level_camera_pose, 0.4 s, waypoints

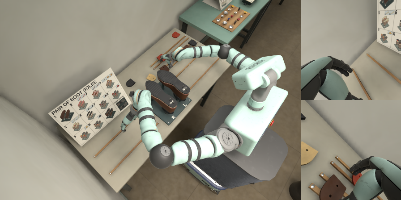R 103 1083 878, 0 100 1, -69 -1 72, 74, tips 12 -4 105, 18 83 106, 4 83 106. L -118 944 364, -2 100 2, 67 -1 74, 67, tips 13 0 105, 17 -79 105, 4 -79 106. Base. Camera 1158, 0 88 47, 100 1 0
R526771470500600501431499572074t500500500i500500500m500500500 L471736341498600502567499574067t500500500i500500500m500500500 B500500500

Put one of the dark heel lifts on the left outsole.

R526786470500600501434500575074 L471736341498600502567500574067t501500500
